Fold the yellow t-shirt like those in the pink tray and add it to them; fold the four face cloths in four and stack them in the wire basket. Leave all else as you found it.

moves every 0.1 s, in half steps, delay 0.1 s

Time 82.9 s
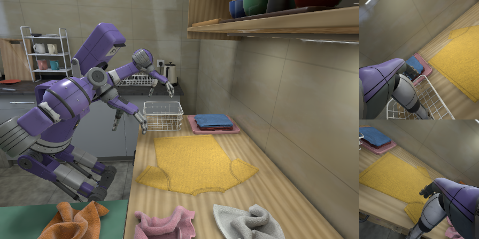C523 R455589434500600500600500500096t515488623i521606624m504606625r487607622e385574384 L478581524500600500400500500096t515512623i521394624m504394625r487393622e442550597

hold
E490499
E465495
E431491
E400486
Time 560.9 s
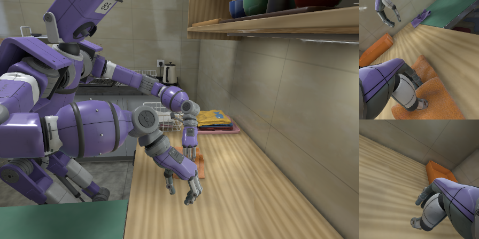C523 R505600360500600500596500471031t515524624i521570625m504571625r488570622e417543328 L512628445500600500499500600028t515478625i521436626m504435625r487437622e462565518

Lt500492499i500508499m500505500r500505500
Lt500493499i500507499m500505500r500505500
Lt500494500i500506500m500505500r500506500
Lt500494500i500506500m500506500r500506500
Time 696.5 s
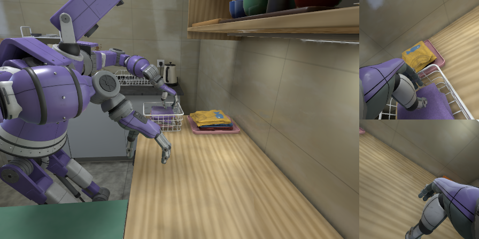C523 R480582378500600500600500500083t515498624i521595625m504596626r488596622e401531325 L489600535500600500402500479029t515475624i521432626m504431625r487431622e406538576

L498514499501500498500
L499518497
L499520497500500496500
L498518499
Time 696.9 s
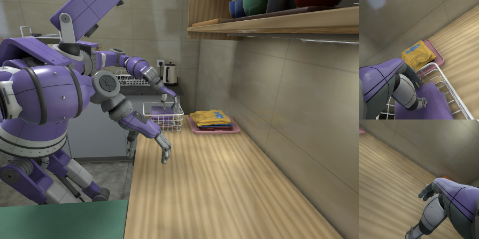C523 R480582378500600500600500500083t515498624i521595625m504596626r488596622e401531325 L489604535501600500402502479029t515475624i521432626m504431625r487431622e406539576

L498516499
L498512499501500498500
L500508500
hold
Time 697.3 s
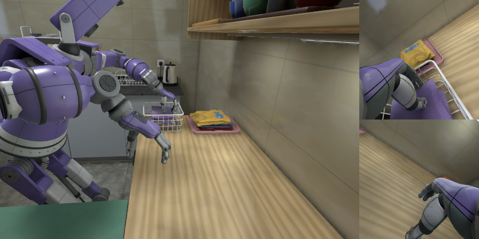C523 R480582378500600500600500500083t515498624i521595625m504596626r488596622e401531325 L489606535503600501402504479029t515475624i521432626m504431625r487431622e406540576

hold
hold
Lt500498500i500503500m500503500r500503500
Lt500496500i500506500m500505500r500506500
Lm500505500
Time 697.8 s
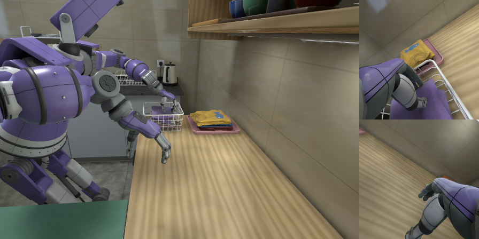C523 R480582378500600500600500500083t515498624i521595625m504596626r488596622e401531325 L489607535504600501402504479026t515474624i521433626m504433625r487432622e406540576

Lt500496501i500506500m500505500r500506500
Lt500497500i500506500m500505500r500506500
Lt500496500i500506500m500506500r500506500
Lt500494500i500506500m500506500r500506500
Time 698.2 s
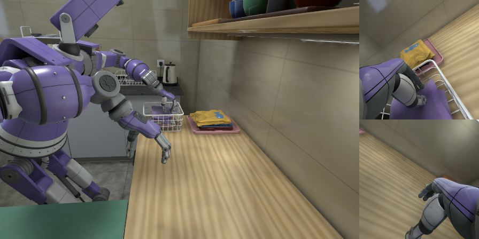C523 R480582378500600500600500500083t515498624i521595625m504596626r488596622e401531325 L489607535504600501402504479015t515470625i521441626m504439626r487440622e406540576

Li500506500m500506500r500506500
Lt500495500i500507500m500506500r500506499
Lt500494500i500507499m500506500r500507499
Lt500493499i499507498m500506499r500506500
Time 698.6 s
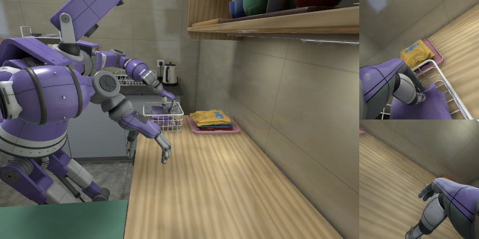C523 R480582378500600500600500500083t515498624i521595625m504596626r488596622e401531325 L489607535504600501402504479003t515465625i522447626m504447626r487447622e406540576

Lt500492499m500506499r500505500
Lt501489497i499507498m500504498
Lt503473489i498515493m500508495
Lt506459479i497524488m501513492
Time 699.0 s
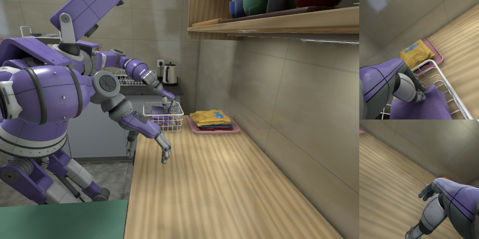C523 R480582378500600500600500500083t515498624i521595625m504596626r488596622e401531325 L489607535504600501402504479000t514464626i521450626m504449626r487453622e406540576

Lt508455474i497526486m502514492
Lt508458476i498521488
hold
Lt509459476
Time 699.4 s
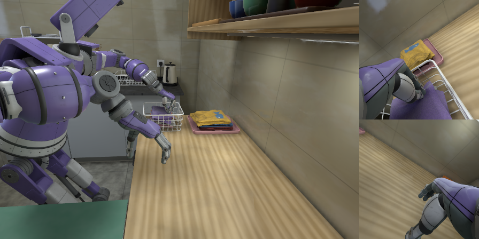C523 R480582378500600500600500500083t515498624i521595625m504596626r488596622e401531325 L489607535504600501402504479000t512458624i521457623m501448626r487453622e406540576

Lm504516492
hold
Lt509461477
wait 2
L499494497
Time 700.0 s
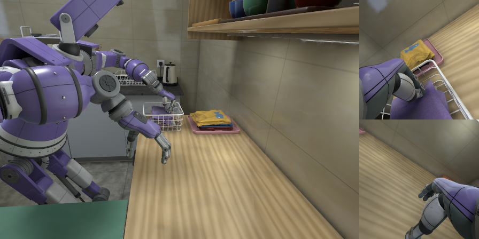C523 R480582378500600500600500500083t515498624i521595625m504596626r488596622e401531325 L489607535504600501402504479000t512456623i521456623m503447627r487453622e406540576

L499488497
L498482499
L498478499m502518490
L501474498
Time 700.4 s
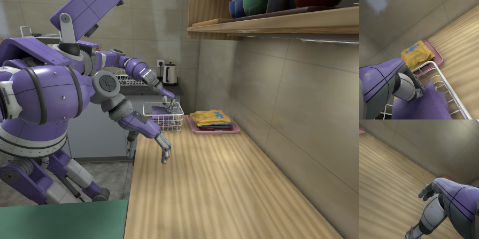C523 R480582378500600500600500500083t515498624i521595625m504596626r488596622e401531325 L489605534504600501402504479000t512456623i521456623m503447627r487453622e406540576

L501476498
L498480499
L498484499
L500490500
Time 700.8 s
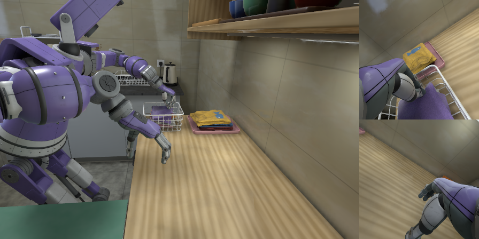C523 R480582378500600500600500500083t515498624i521595625m504596626r488596622e401531325 L489599534504600501402504479000t512456623i521456624m503447627r487453622e405538576

hold
hold
hold
L501492498
L499484497500502500500
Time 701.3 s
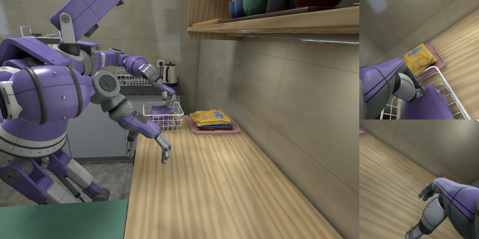C523 R480582378500600500600500500083t515498624i521595625m504596626r488596622e401531325 L489598534504600501402504479000t512456623i521456624m503447627r487453622e405538576

L500478496
L500474496500502500500
L500470491
L500466491499504502500e504488500
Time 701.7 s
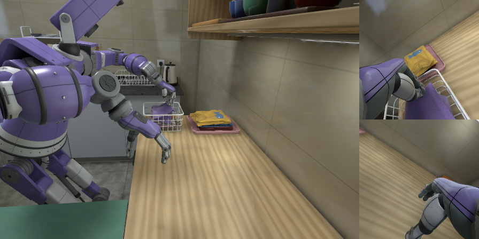C523 R480582378500600500600500500083t515498624i521595625m504596626r488596622e401531325 L489594533504600501402504480000t512456623i521456624m503447627r487453622e405538576

L500462487e504486500
L500458484499504502500e507488499
L500454479499504502500
L502450476501506503500
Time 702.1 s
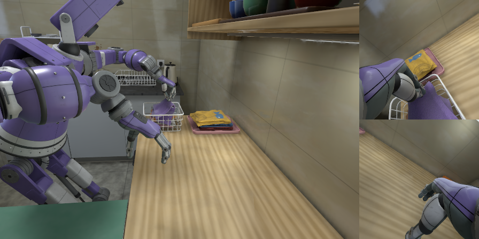C523 R480582378500600500600500500083t515498624i521595625m504596626r488596622e401531325 L489585530503600500401503483000t512456623i521456624m503447627r487453622e406535576

L500450470501506503500
L500446463499508502500
L497448460499508502500
L495452454499508502500
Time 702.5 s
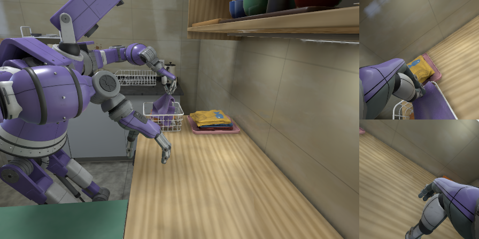C523 R480582378500600500600500500083t515498624i521595625m504596626r488596622e401531325 L489575524501600500401501487000t512456623i521456624m503447627r487453622e410533575

L497458448499508502500
L497464443501508503500e545476484
L500478438502510501500e549478481
L500492434500510500500e550482479
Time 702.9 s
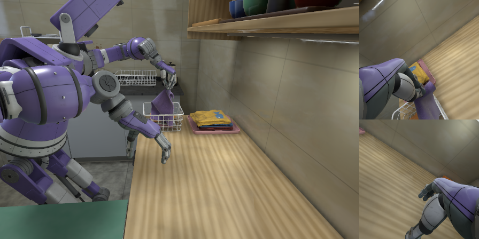C523 R480582378500600500600500500083t515498624i521595625m504596626r488596622e401531325 L488566514500600500400500493000t512456623i521456624m503447627r487453622e418529573

L501504432499510502500e552488476
L503504431500512500500e553490474
L505508432498512499500e553492470
L505510432498512499500e550490468
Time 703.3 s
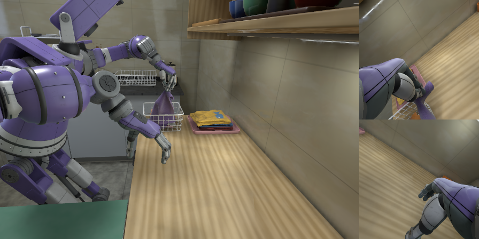C523 R480582378500600500600500500083t515498624i521595625m504596626r488596622e401531325 L488566497500600500400500502000t512455623i521456624m503447627r487453622e432525565

L506512435500510500500
L507518438500510500500
L509530441500510500500
L512540445498508499500
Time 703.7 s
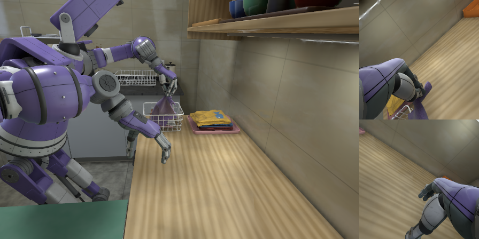C523 R480582378500600500600500500083t515498624i521595625m504596626r488596622e401531325 L489568485500600500400500509000t512455623i521456624m503447627r487453622e440524560

L511546451498506499500
L512548457500506500500
L513550459500508500500e531520469
L513552459498508499500e527520471
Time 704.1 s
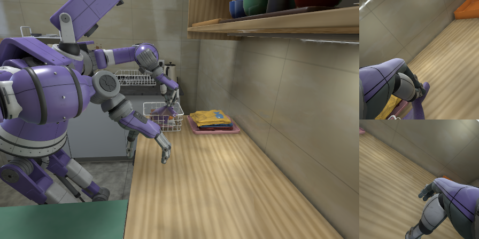C523 R480582378500600500600500500083t515498624i521595625m504596626r488596622e401531325 L492578474500600500401500514000t512455623i521456624m503447627r487453622e449529552

L515552460498506499500
L516552459500506500500
L518550459500506500500
L519550458498506499500
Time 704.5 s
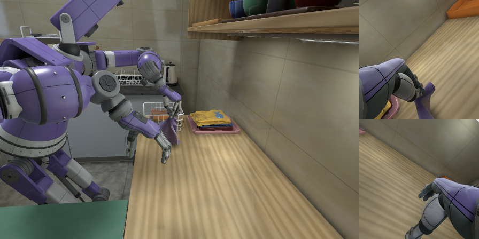C523 R480582378500600500600500500083t515498624i521595625m504596626r488596622e401531325 L495589466500600500402500519000t512455623i521456624m503447628r487453622e455534545

L520548459498504499500
L522548460500504500500
L522544464501504498500
L521542466501504498500e516518466
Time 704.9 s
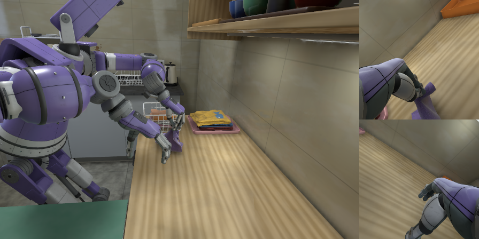C523 R480582378500600500600500500083t515498624i521595625m504596626r488596622e401531325 L499599457499600500403500523000t512455623i521456624m503447628r487453622e460540537

L519536469498504499500
L519534474498504499500
L517530477
L516528479500502500500
